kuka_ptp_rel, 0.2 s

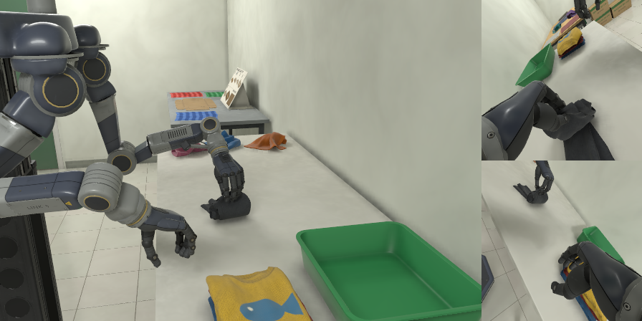R joints -29 -43 58 125 68 -69 -51, 280 -282 917, 8 5 -100, 85 53 9, 41, tips 15 19 124, 21 75 125, 4 75 125, -12 76 122, -27 78 110. L joints 26 18 -26 86 53 -86 -71, 462 99 874, 5 -17 -98, -27 95 -18, 4, tips 15 -34 125, 20 -54 126, 3 -52 127, -13 -48 122, -27 -49 109. Torso joints 650. Base. Camera 300 -1071 1377, 17 94 -31, 98 -18 -1

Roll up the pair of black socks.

R: GRIP(41.8)
L: PTP_REL {A1 2.66, A2 -1.40, A3 2.27, A4 -0.61, A5 4.50, A6 -1.26, A7 -4.30}
L: GRIP(0.0)
